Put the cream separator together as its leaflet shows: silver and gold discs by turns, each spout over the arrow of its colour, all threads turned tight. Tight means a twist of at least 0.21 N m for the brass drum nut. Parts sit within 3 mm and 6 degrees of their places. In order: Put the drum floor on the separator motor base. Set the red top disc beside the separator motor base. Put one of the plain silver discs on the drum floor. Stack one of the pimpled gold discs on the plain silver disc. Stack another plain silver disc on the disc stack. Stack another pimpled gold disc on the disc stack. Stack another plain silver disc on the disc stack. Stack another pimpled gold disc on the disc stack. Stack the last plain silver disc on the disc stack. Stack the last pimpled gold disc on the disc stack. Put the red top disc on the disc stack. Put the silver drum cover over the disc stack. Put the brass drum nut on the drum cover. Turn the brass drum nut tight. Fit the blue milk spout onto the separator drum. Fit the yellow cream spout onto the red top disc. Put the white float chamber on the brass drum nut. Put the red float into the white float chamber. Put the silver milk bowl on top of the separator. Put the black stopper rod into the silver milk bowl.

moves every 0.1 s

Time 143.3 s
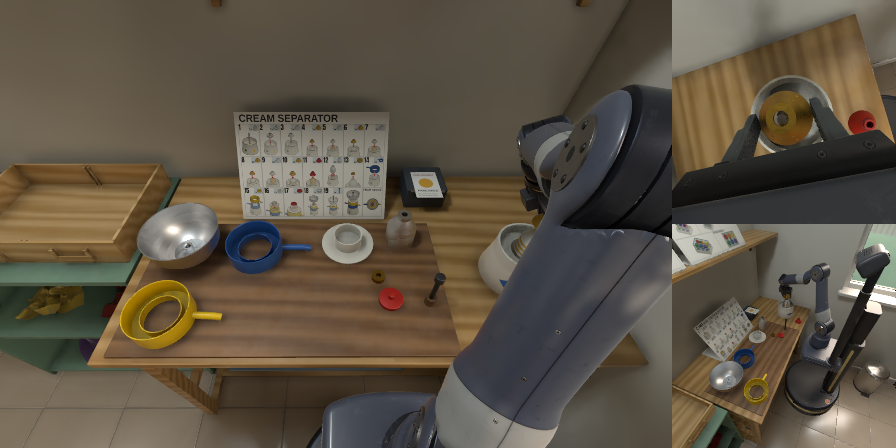C548 R614618362550587500501500400064e553529294 E500548

hold
hold
R500503500
R499507500
R499513500
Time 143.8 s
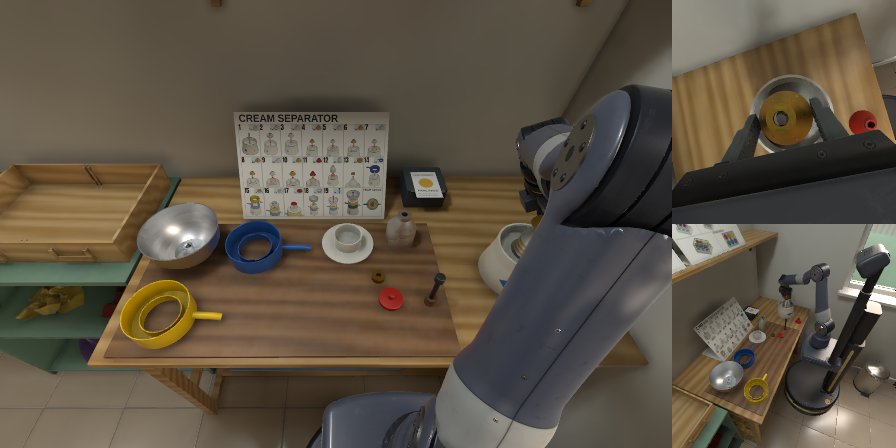C548 R614619362550587500501500400064e554530295 E500548

R500518500
R500521499
R500519499
R500513499
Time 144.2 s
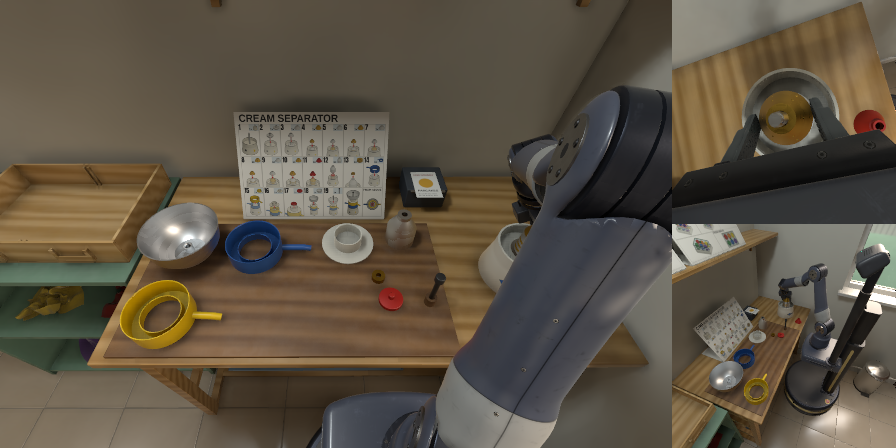C548 R614627362550587500501500400064e555531299 E500548

R500508499
R500504499
hold
hold
